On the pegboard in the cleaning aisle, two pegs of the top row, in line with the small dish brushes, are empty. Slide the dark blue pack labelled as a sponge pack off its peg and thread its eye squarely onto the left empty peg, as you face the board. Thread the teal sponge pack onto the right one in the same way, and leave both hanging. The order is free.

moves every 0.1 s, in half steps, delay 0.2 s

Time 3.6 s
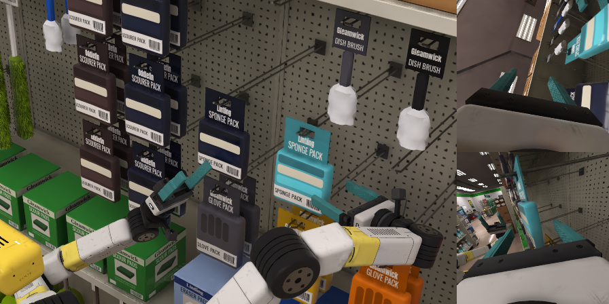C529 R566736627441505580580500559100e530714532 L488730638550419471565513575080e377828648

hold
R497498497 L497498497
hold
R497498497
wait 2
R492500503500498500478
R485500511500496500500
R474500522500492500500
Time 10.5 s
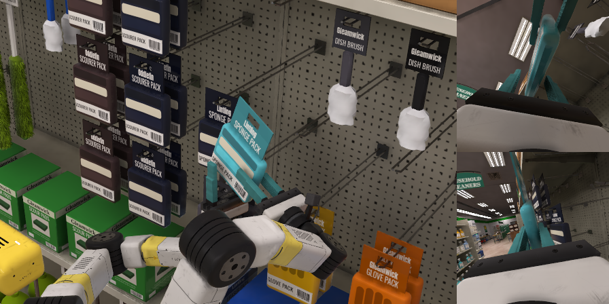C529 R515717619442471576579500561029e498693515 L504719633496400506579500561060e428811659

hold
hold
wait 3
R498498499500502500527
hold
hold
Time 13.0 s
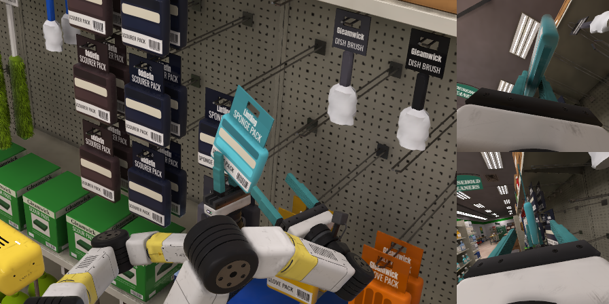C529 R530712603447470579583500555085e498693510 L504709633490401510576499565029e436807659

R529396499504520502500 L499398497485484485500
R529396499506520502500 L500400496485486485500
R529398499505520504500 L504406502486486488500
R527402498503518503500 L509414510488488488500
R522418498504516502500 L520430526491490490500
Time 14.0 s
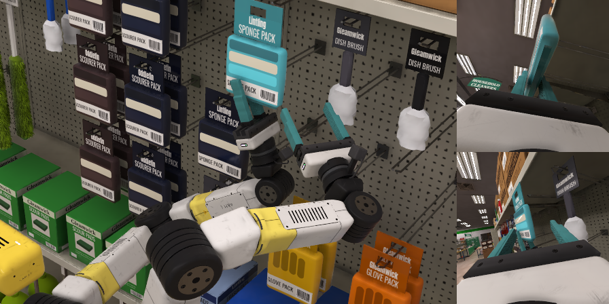C529 R544669603472464589595500530085e484689503 L513670644468409524561500579029e465780648

hold
L498498499
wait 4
R496500500 L496498500
hold
hold
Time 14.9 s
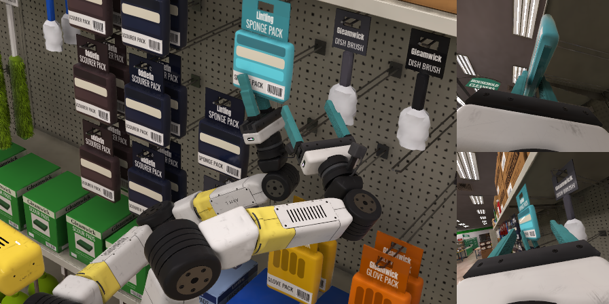C529 R544668603472464589595500530085e483689503 L515669646468408524561500579029e465779648

hold
L502498505
L507498514
L514498519
L515498521
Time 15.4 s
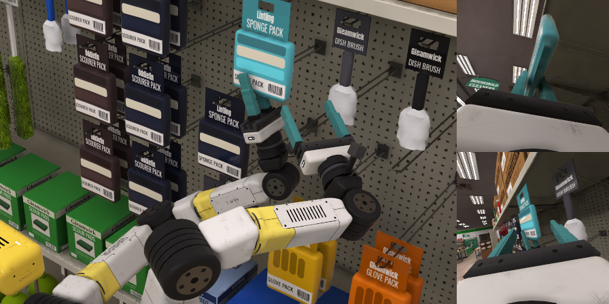C529 R544668603472464589595500530085e483689503 L516669648468409524561500579029e466778648

L515500521
L515500521
L515502521
L513504521
L512504522
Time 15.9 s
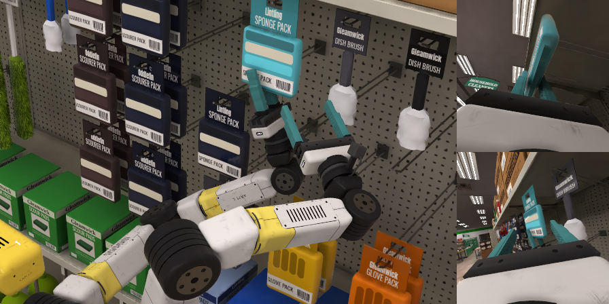C529 R544668603472464589595500530085e483689503 L521670654468409524561500580029e468777646

L514502523
L515502521
L514504519
L509504515
L503506508
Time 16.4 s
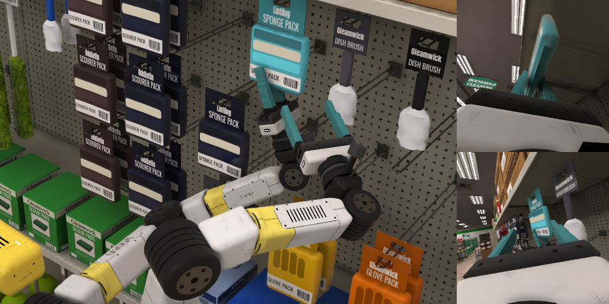C529 R544668603472464589595500530085e483689503 L526671660468408524561500579029e470776644

L498504504
L497500501
hold
hold
L496498498498500499540
L496498498500500500540
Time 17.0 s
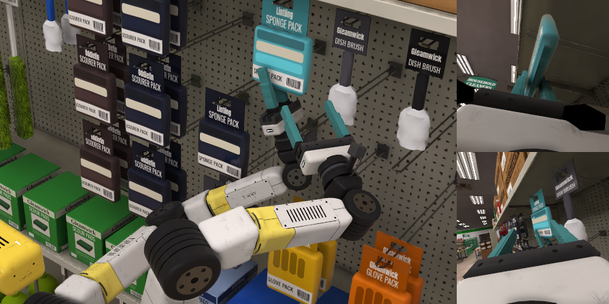C529 R544668603472464589595500530085e483689503 L527673662468408524561500579029e471776643

L497498497500500500540
L496498498500500500540
L496498498501500498537
hold
L496500498500500500500
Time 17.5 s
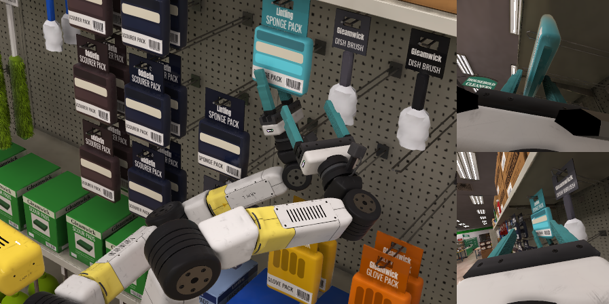C529 R544668603472464589595500530085e483689503 L527672662468409525561500579065e471776643

L496500498
hold
hold
hold
L496506498497500503500
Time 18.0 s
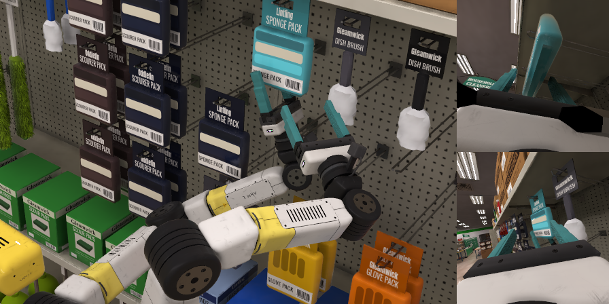C529 R544668603472464589595500530085e483689503 L527673662468409525561500579080e471776643

L496516498491500507500
L494530498485500511500
R496500500500500500515 L493542495479500515500e483560515
R492506503498500499500 L486548486479500515500
R485518509496498498500 L477548473484500513500
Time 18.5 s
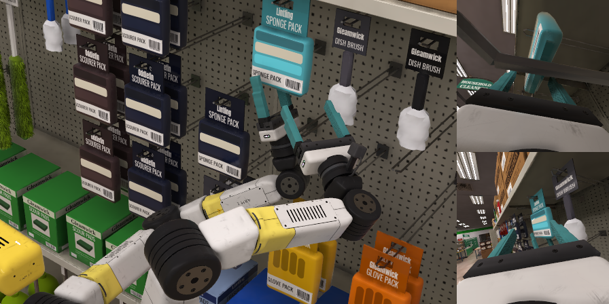C529 R544669603472464589595500530085e483689503 L527679661475410535560514579080e468785646

R474536520493496495500 L467540460490500509500
R464552530488494493500 L457530447494500504500
R456566538483492493500 L447526435
R452574543483490493500 L439528427
R449578544482490490500 L437540437503502497500
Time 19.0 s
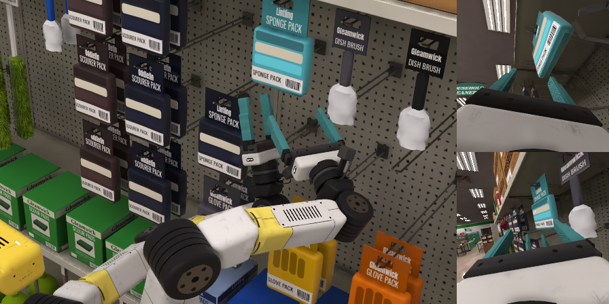C529 R536680610467473590594499534100e483689503 L518690649483412544559526576080e462798649

R449580544482490490500 L441550449506504496500
R450580542482490492500 L445568471509506495500
R452580543482490492500 L449580487509510493500e438554518
R449578544482490490500 L451588497512510492500e423536524
R450578542482490490500 L454590502512510492500e415516527
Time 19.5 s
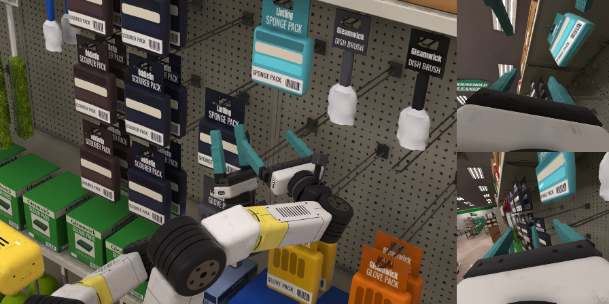C529 R525700621458489590590498543100e485690506 L504704638483410541563522575080e455808651

R450578542482490490500 L455590505511512494500e418524520
R455578542482490492500 L455590503511512494500e425538508
R460574549483490493500 L456590501511510494500e427520509
R471568555487492495500 L455590503511510494500e430516508
R487556562493492497500 L455586503509510493500
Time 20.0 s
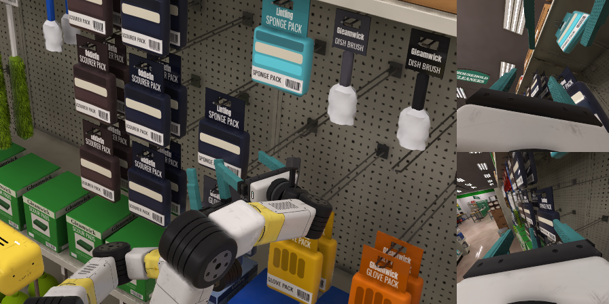C529 R511724635448509585585499552100e492691513 L490732639482407533572510568080e428818657

R506544570498492499500 L458582502509510493500
R524528573504494502500 L465570501509510495500
R533516572507496505500 L474554500506506496500
R531508561507496505500 L481536499506504496500
R528506546505498504500 L487520499
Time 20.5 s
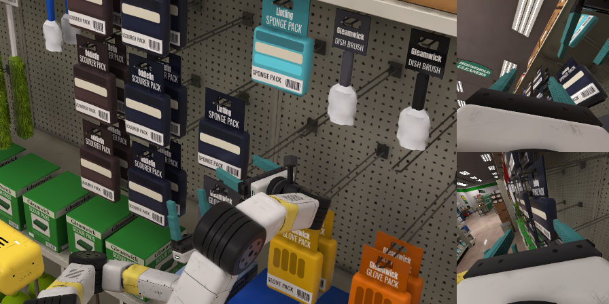C529 R514735655442509581581500558100e507698531 L480752640481406527579502562080e413826656

R518502529506500502500 L493508497
R511500515504500502500
R504498506
hold
hold
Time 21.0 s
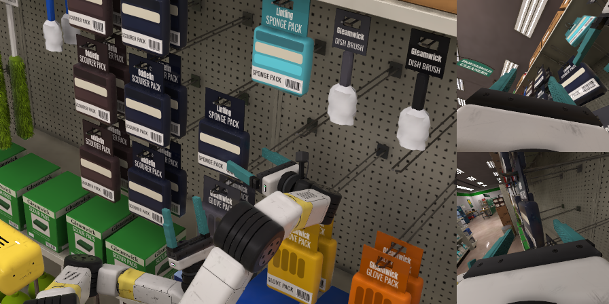C529 R518736664441506580580500560100e513704538 L479755640480405526579500561080e411827655

hold
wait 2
R502498494 L502498496
hold
L501498498
hold
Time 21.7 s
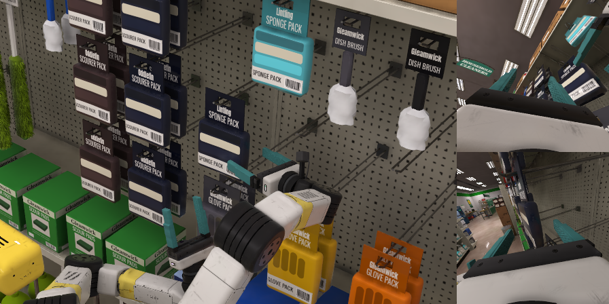C529 R519736663441505580580500559100e513704538 L479755640480405526579500561080e411827655

hold
R492498503500498500478
R485500511500496500500
R473502523500494500500
R464500530502490501500
R461500531502490501500
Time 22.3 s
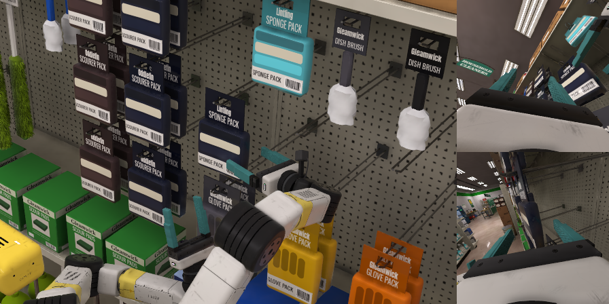C529 R517736665439506579579500561097e514705541 L479755640480405526579500561080e412827655

R467500527500492500500
R475500518500494500500
R485500509500496500500
hold
R498498499
